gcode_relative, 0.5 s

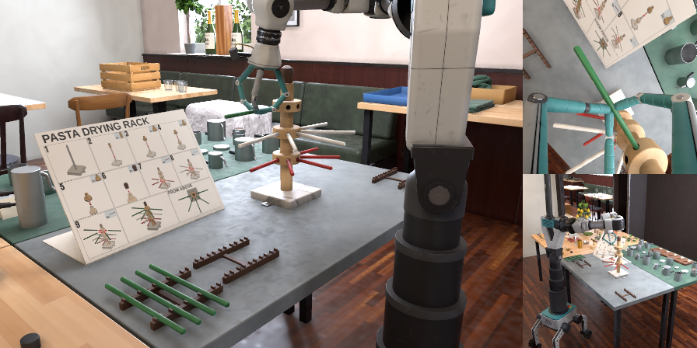R 427 -337 246, 19 -9 -98, 6 -99 10, 4, tips 0 -6 166, 13 7 167, -5 2 167. Base. Camera 81 817 470, 26 -92 -29, -96 -27 -1

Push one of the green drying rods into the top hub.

G91 G1 X-1.7 Y7.8 Z16.3 A0.0 B0.1 C1.2 S26.0
M100 (thumb) 0.0 -16.5 2.3
M100 (index) 8.8 5.2 3.0
M100 (middle) -16.4 9.4 3.2
